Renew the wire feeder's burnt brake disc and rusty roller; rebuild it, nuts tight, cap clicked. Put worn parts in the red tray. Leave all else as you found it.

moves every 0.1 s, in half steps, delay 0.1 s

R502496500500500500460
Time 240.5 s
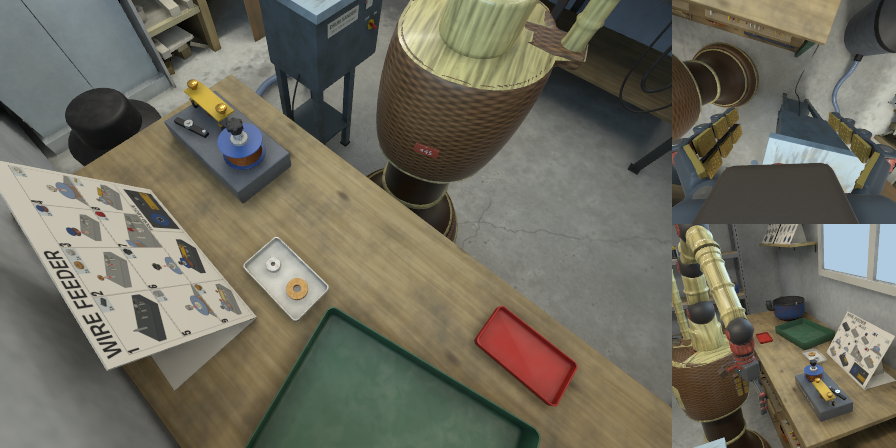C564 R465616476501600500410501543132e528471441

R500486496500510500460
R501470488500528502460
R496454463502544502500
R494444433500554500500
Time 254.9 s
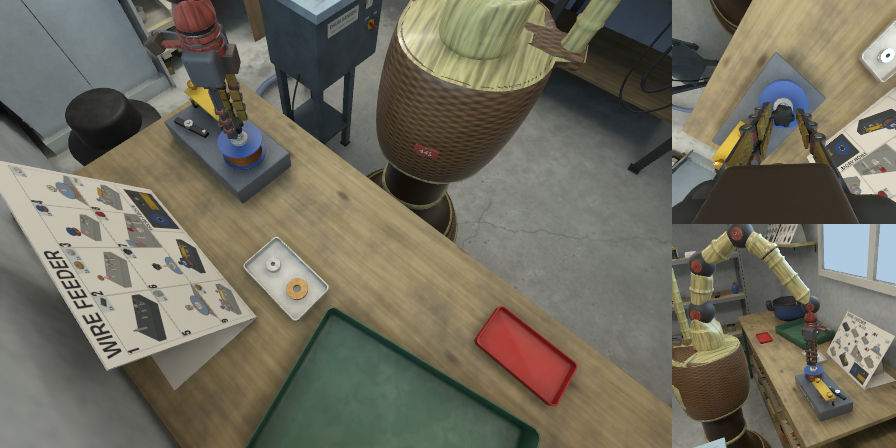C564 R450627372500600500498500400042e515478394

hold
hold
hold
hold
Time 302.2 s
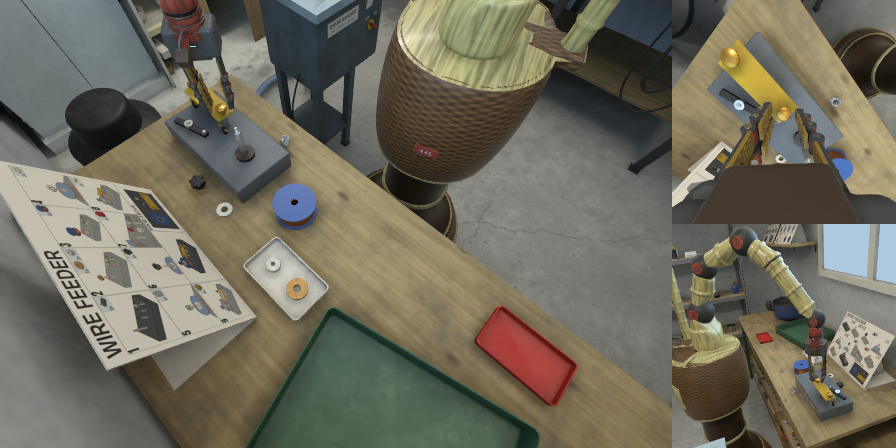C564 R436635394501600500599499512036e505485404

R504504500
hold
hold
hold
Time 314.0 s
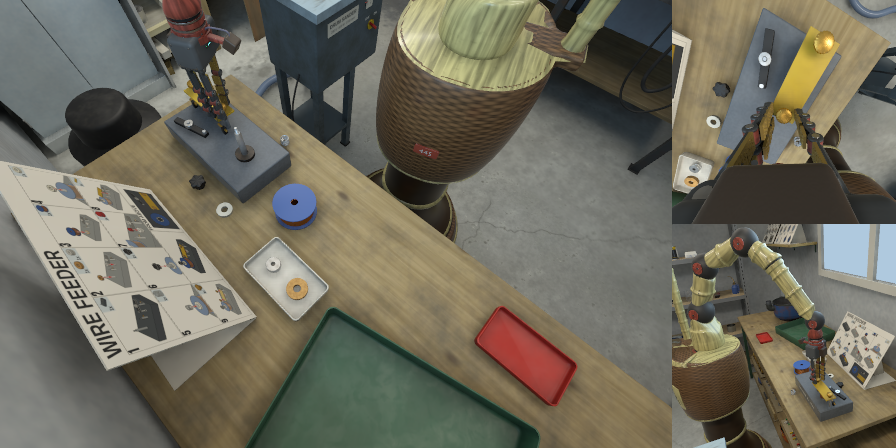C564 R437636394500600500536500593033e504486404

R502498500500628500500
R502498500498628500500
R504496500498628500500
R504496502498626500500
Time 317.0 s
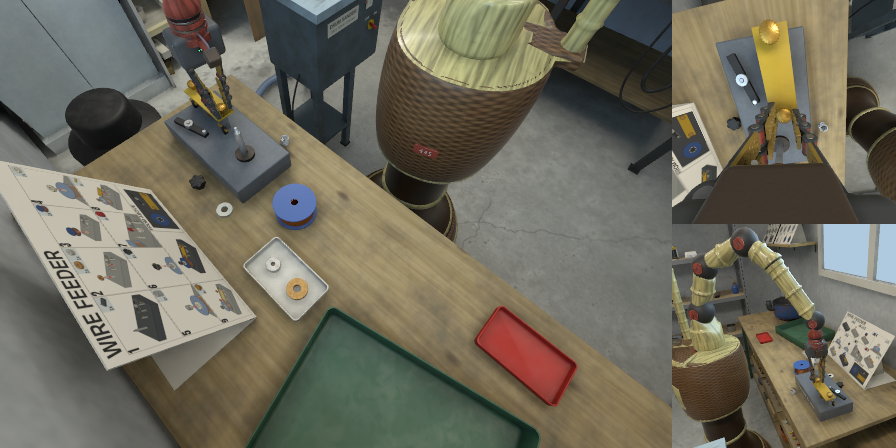C564 R437636394500600500570500571022e504486404

R502494500502372500500
R502494500502372500500
R502494500502372500500
R502494500502372500500
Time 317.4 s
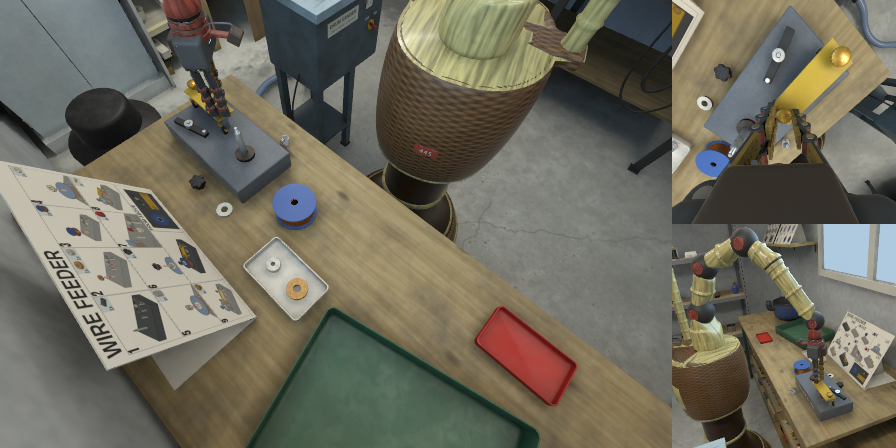C564 R437636394500600499488501599022e504486404

R502494500502374500500
R502494500502374500500
R502494498502372500500
R502494498502372502500
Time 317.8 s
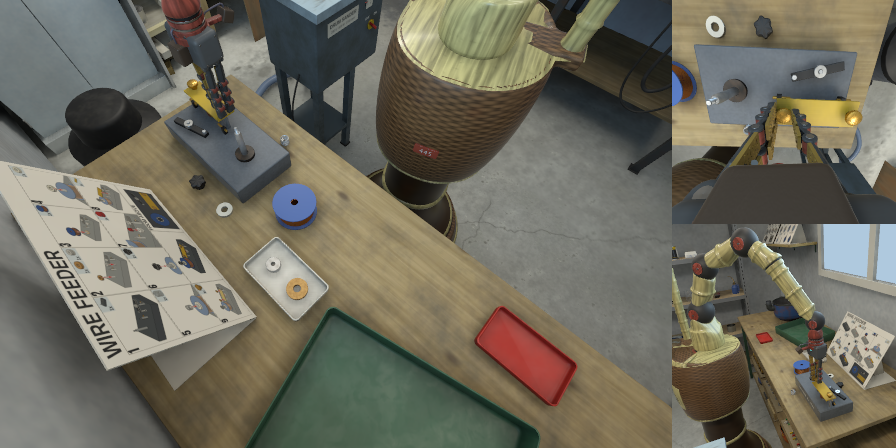C564 R436636394500600499416501554022e504486404

R504494498502372502500
R504494498502372502500
R504494498502372502500
R504494498500372500500
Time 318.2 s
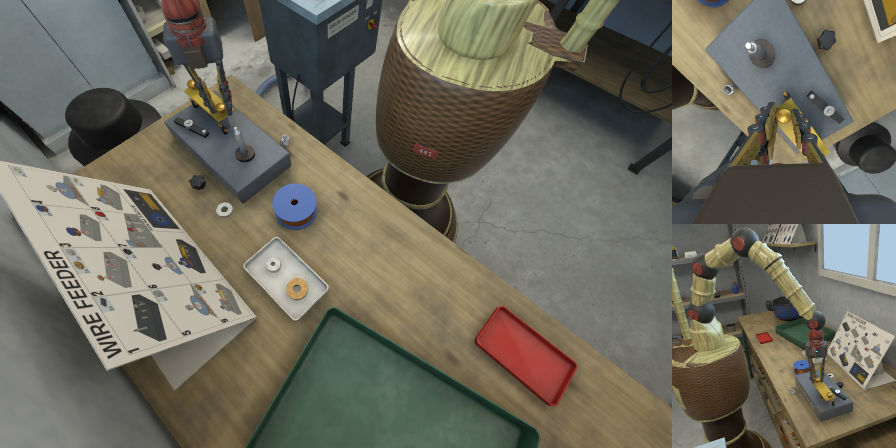C564 R436636394500600500405500468022e504486404

R504494498500372500500
R504494498500380500511
R504494498500418500500
R504494498500460500500
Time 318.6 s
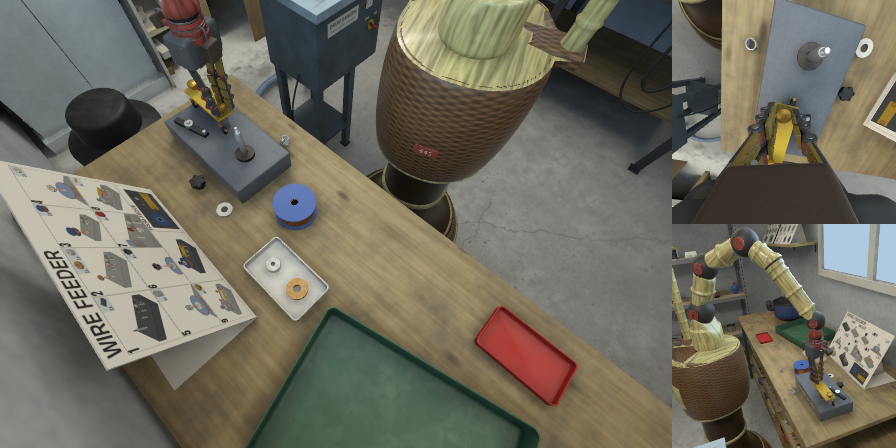C564 R436636394500600500461500408022e504486404

hold
hold
R502498502500500500500
hold
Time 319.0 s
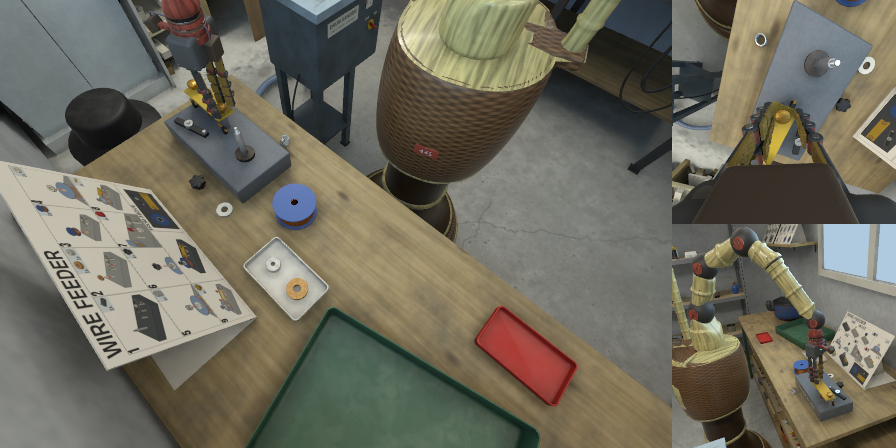C564 R437635393500600500470500405034e504486404

hold
hold
hold
R502496502500550500500
R502496502498598502500
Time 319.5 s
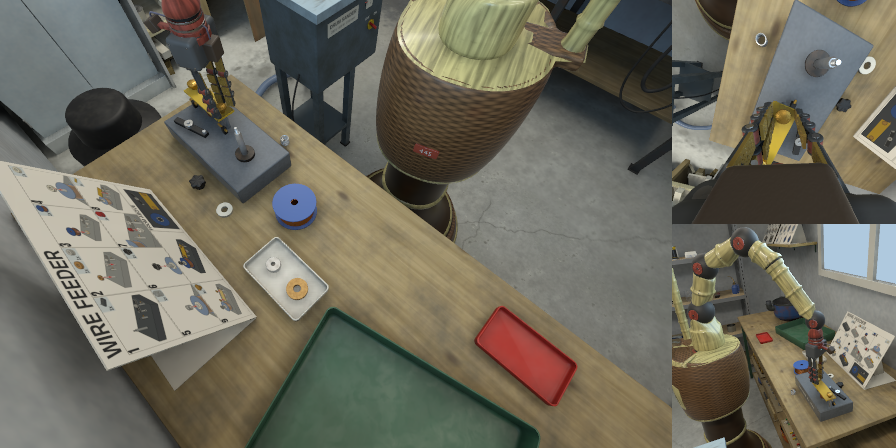C564 R437636394500600500468500405033e504486404

R502496502498626502500
R502496500498628500500
R502498500500628500500
R502498502500626500500
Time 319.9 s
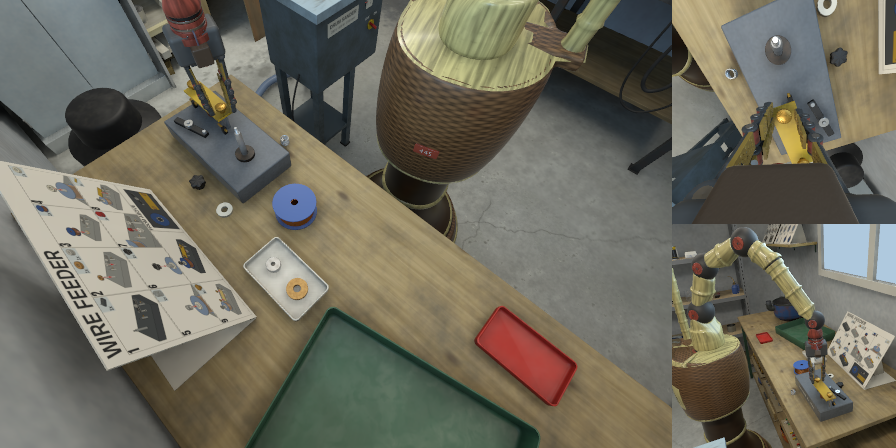C564 R437635394500600499407500462033e504486404

R502496502500626500500
R502496502498628500500
R502496500498628500500
R504496502498628500500
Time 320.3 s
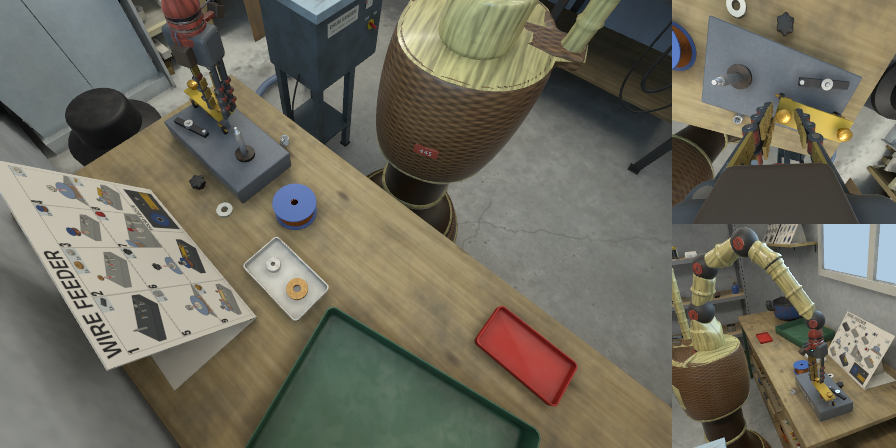C564 R436636394500600500412500548033e504486404

R504496502500626500500
R504496502500626500500
R504496500498628500500
R502496500498628502500
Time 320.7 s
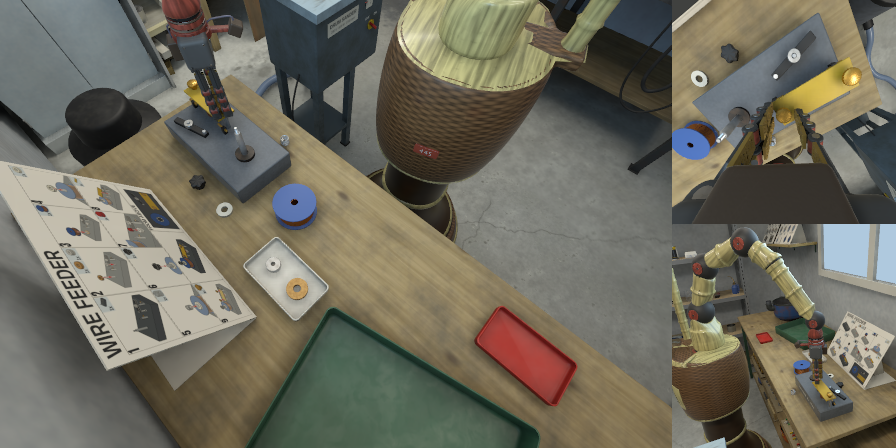C564 R437636394500600500481500598033e504486404

R502496500500628500500
R504496500500626500500
R502496500498626500500
R504498500498626502500
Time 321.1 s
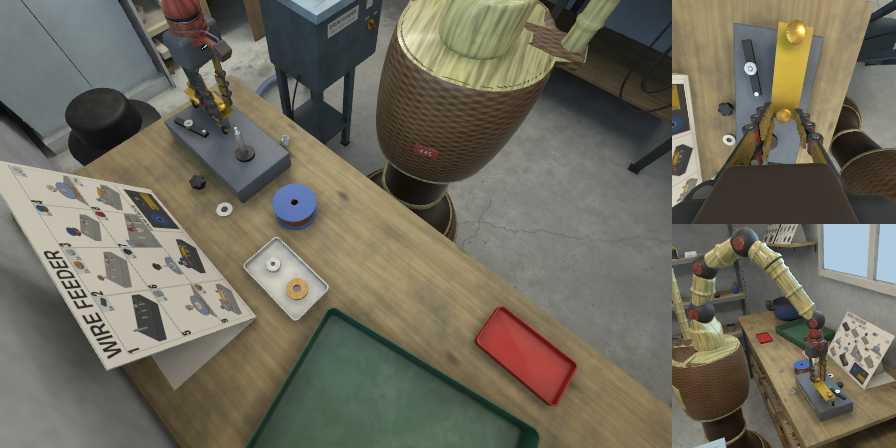C564 R437636394500600500564500577033e504486404

R502496500498628500500
R504496500498628500500
R502496500500628500500
R504498500500628500500
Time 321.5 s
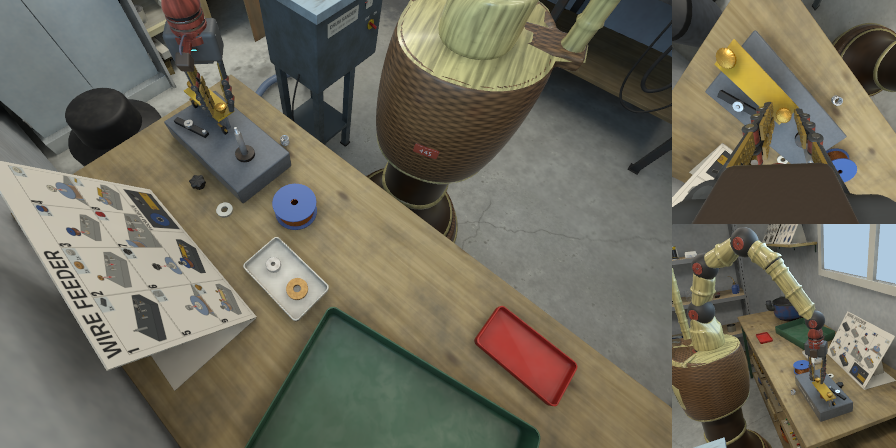C564 R437636394500600500600500498033e504486404

R502496500500626500500
R502496500498620502480
R502496500500582502500
R504496500500540500500
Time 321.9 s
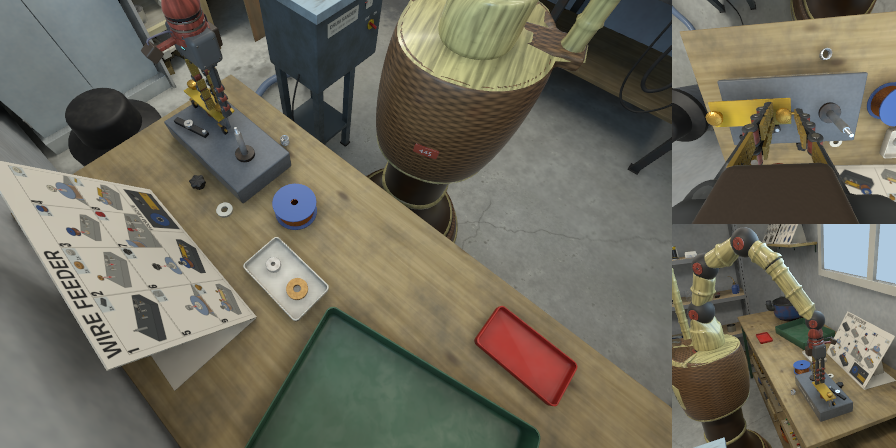C564 R437636394500600500565500424033e504486404

R502496500500512500500
hold
hold
hold
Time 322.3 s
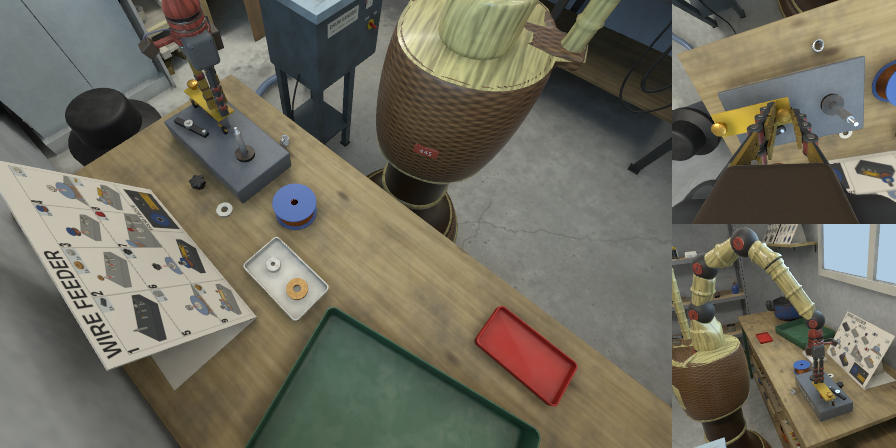C564 R436636394500600500557500418024e504486404

hold
hold
R504496500500452500500
R504496500500406500500
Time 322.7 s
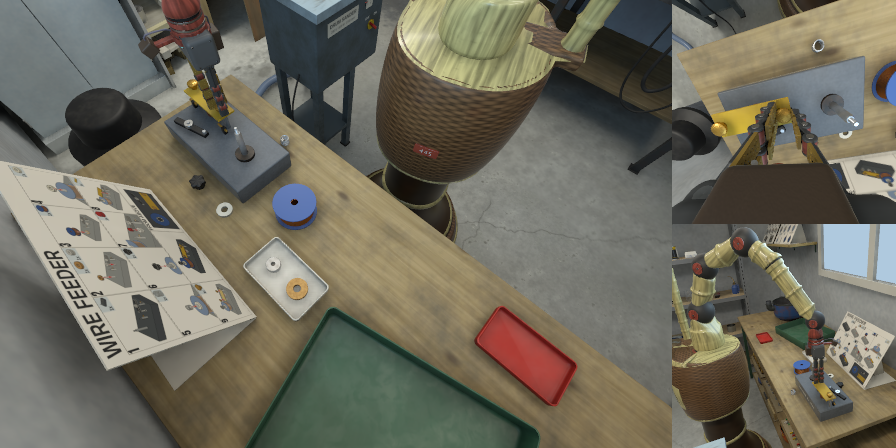C564 R436636394500600500558500419022e504486404

R504496500500380500500
R504496500502378500500
R504496500502378500500
R504496500502378500500
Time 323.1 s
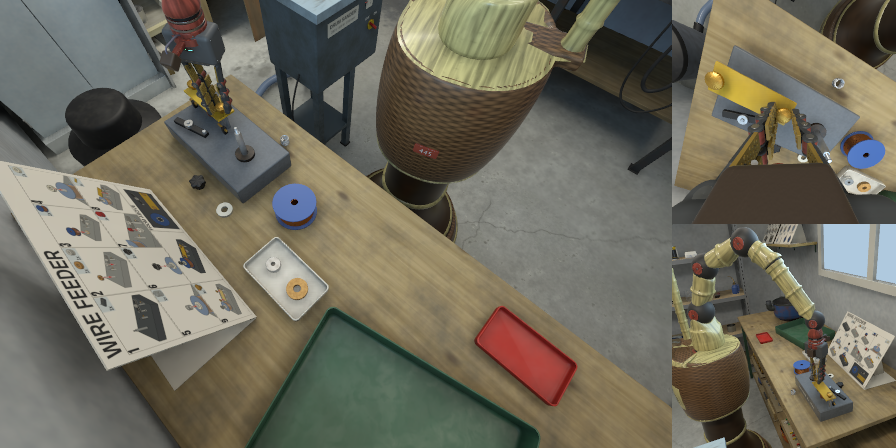C564 R437636394500600500599500488022e504486404

R504496500500378500500
R502496502500378500500
R502496500500378500500
R502496500502378500500
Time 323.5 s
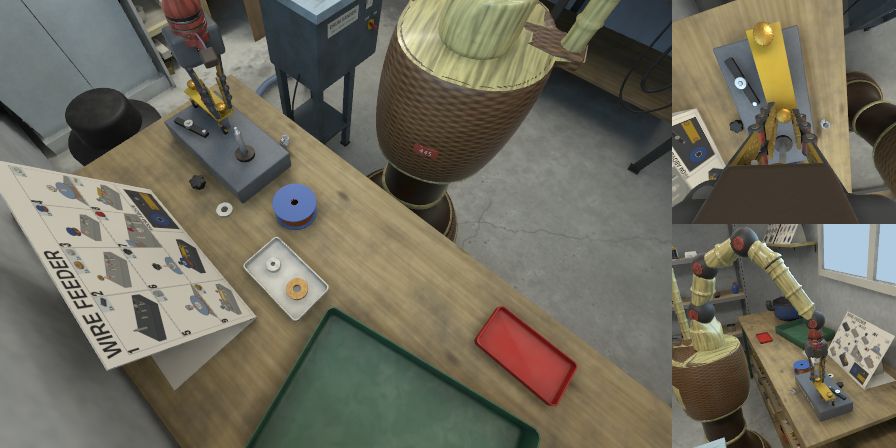C564 R437636394500600500575500566022e504486404

R502496500502378500500
R502496500502378500500
R502496500502378500500
R502496500502380500500
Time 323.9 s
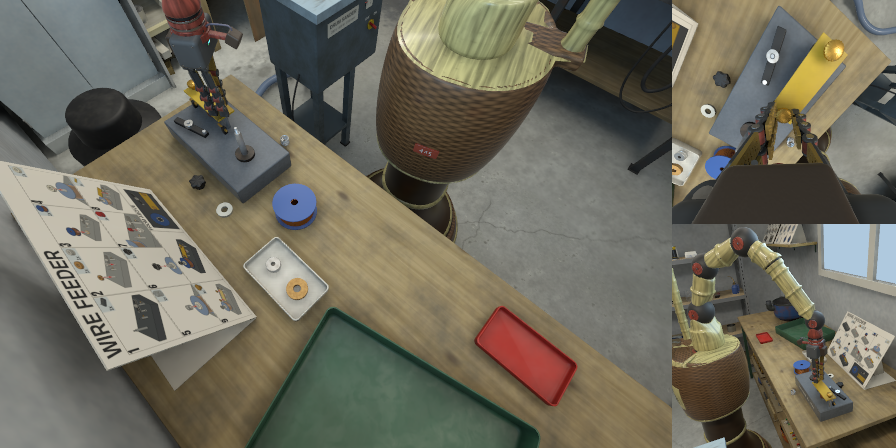C564 R437636394500600500510500599022e504486404

R502496500502380500500
R502496500502378500500
R502496500502378500500
R502496500502378502500
